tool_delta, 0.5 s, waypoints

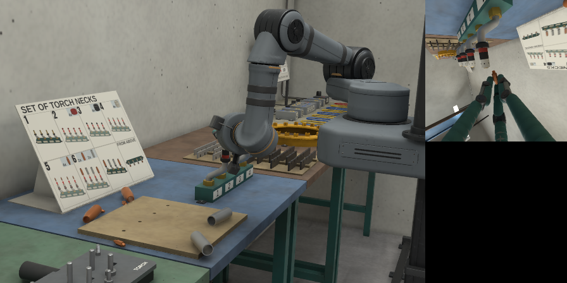R 30 280 1492, -25 13 96, -77 57 -28, 14. Base. Camera 475, 1 21 98, 100 -3 0

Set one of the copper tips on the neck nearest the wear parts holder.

R509486498509488511486
